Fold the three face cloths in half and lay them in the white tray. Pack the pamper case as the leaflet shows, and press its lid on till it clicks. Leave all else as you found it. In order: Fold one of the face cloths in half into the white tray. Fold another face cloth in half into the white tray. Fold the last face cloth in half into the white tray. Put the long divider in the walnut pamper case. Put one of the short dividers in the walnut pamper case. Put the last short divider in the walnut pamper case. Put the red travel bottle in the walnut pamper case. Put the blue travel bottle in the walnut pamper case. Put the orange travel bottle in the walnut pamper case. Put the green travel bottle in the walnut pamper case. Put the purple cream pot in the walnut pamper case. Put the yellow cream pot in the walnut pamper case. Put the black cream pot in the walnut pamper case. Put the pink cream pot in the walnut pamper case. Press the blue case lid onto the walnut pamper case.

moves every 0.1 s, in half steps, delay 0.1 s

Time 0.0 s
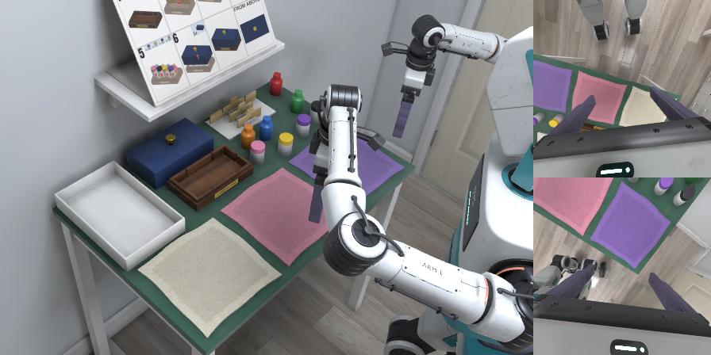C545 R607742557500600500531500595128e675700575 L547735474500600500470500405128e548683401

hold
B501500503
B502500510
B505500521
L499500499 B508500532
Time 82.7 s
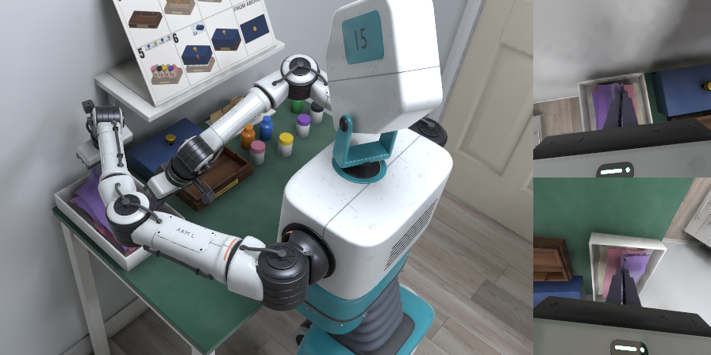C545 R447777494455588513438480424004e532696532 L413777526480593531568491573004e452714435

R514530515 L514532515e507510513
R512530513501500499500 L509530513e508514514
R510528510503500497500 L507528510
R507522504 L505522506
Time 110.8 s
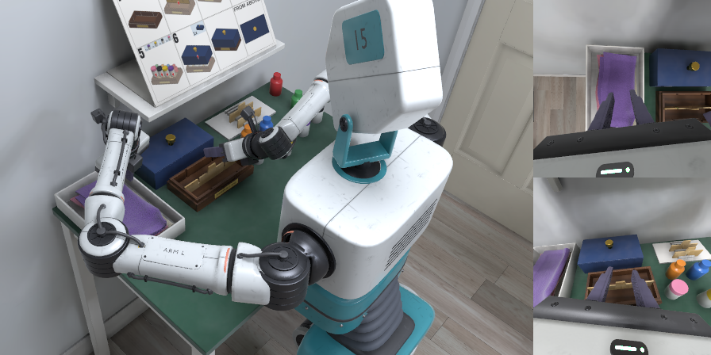C545 R484768546445564554580522556044e570707564 L429765506484595528555485582037e444708412

R517484512477520513500
R518486513478520512500
R518488513478522512500
R518490513477522513500
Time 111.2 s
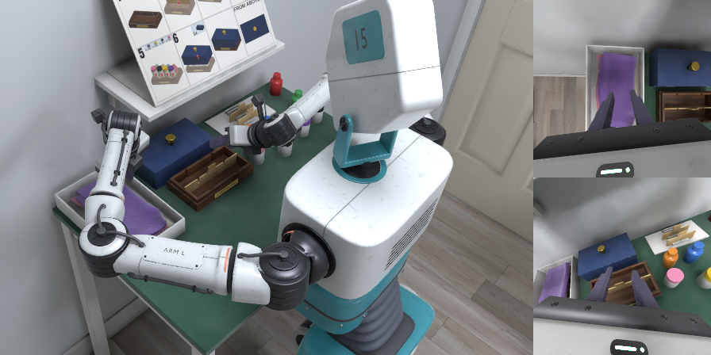C545 R488765549447568552585538537044e577708566 L429765506484595528555485582037e444708412

R516492515477522513500
R516492515478522512500
R515494513478520512500
R514496515480520513500
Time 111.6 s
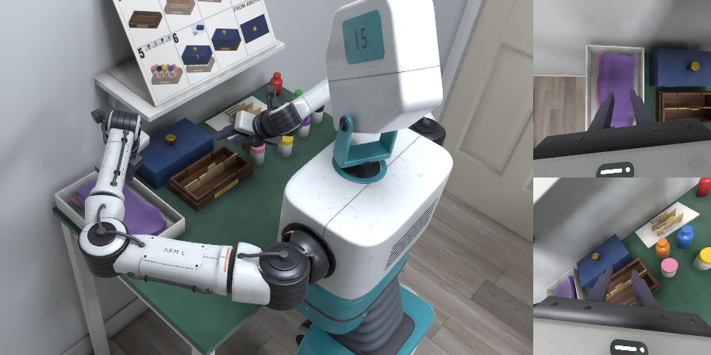C545 R492763552449571548585551515044e584709568 L429765506484595528555485582037e444708412

R514496515481522515500
R514496515481524515500
R514496515481524515500
R514496515482524516500
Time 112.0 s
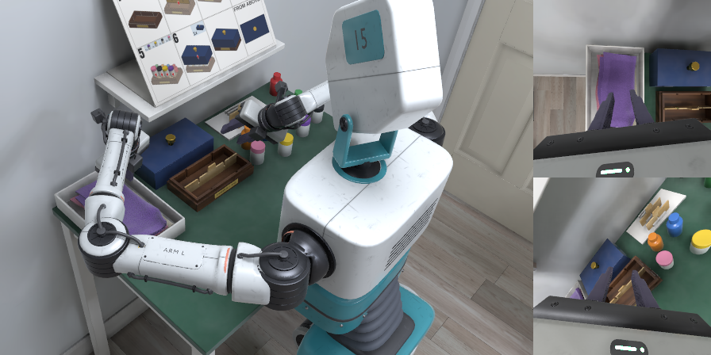C545 R495762556449572546579561492044e590711569 L429765506484595528555485582037e444708412

R514496517482524516500
R514496517482524516500
R514498517482524516500
R514498517482522516500
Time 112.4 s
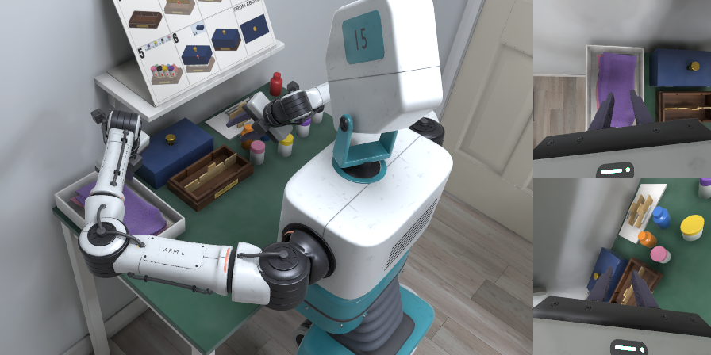C545 R498761559448572546567568469044e596713569 L429765506484595528555485582037e444708412

R515498519481522515500
R515498519481524515500
R515498519484524515500
R514498517484524515500
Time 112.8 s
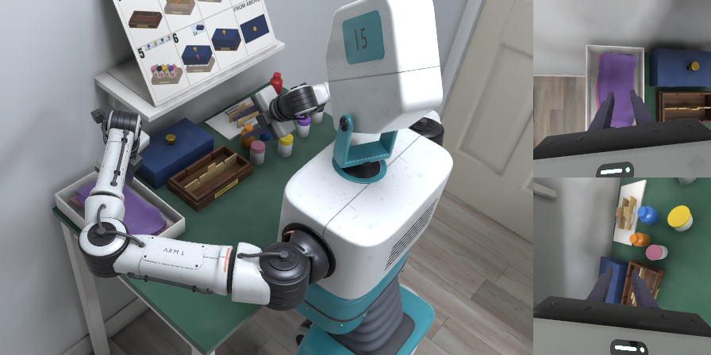C545 R501761563448572545551569449044e603714569 L429765506484595528555485582037e444708412

R515498519482524516500
R516498520482524516500e530498497
R516498520481524515500e531492498
R515500519481524515500
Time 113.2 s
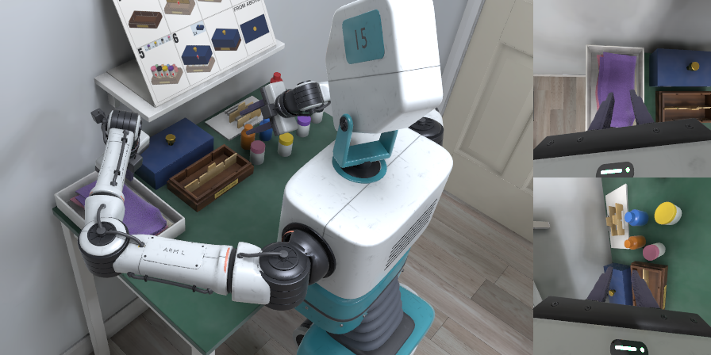C545 R504760568447572545531565431044e609713568 L429765506484595528555485582037e444708412

R515500522482524516500
R516500523484522518500
R515500525485522519500
R513502526485522519500
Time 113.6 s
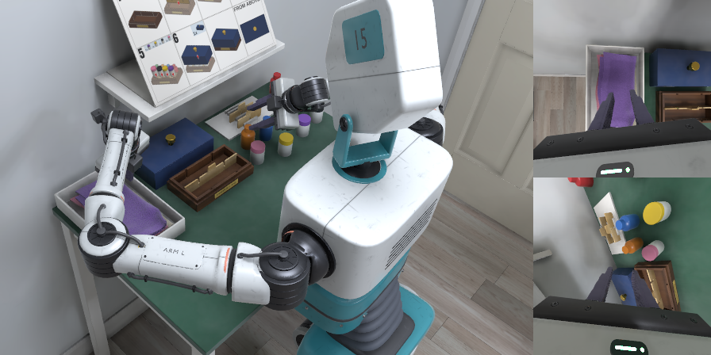C545 R507760572446571545512559420044e614714567 L429765506484595528555485582037e444708412

R513502529485524519500
R513504532485524519500
R513506532485522519500
R512506533485522519500
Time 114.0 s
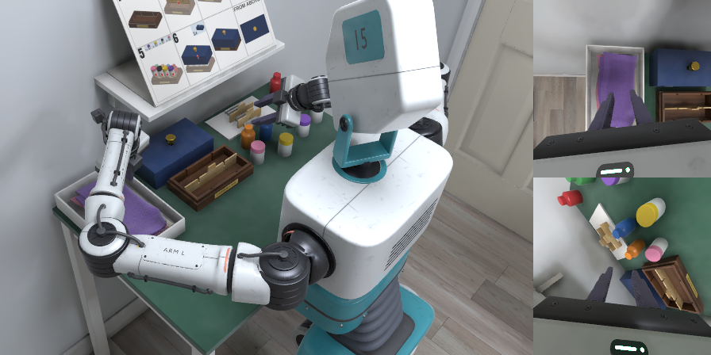C545 R511761580443568547486548413044e622714565 L429765506484595528555485582037e444708412

R510506534485522519500
R509508536487522521500
R507510537487524521500
R506510536485524519500
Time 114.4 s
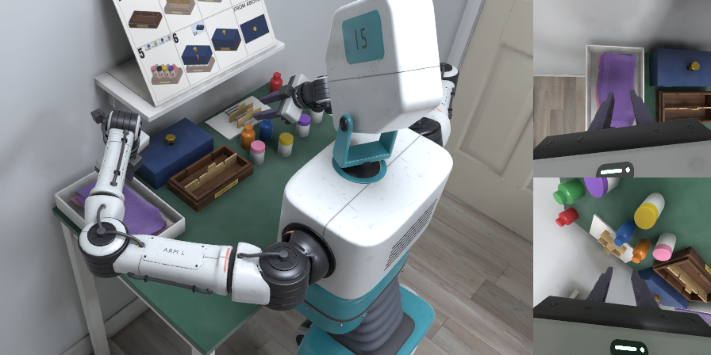C545 R513763587441564549464534413044e627714563 L429765506484595528555485582037e444708412

R504510537485522519500
R503512535485522519500
R499516537488520519500
R492522538492518518500
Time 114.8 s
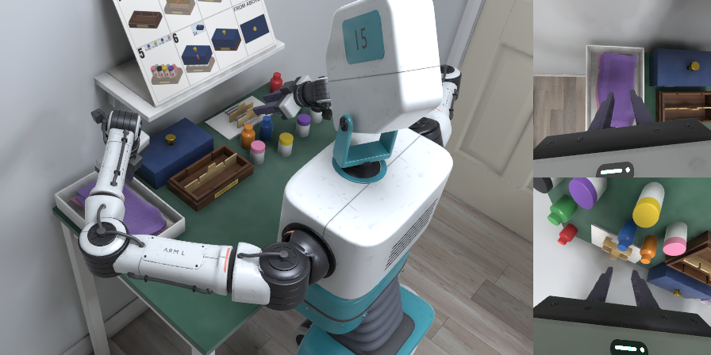C545 R513766596440561552446518418044e628716563 L429765506484595528555485582037e444708412

R487530542494516517500
R483536546494514517500
R479538545494514517500
R479538542495512515500
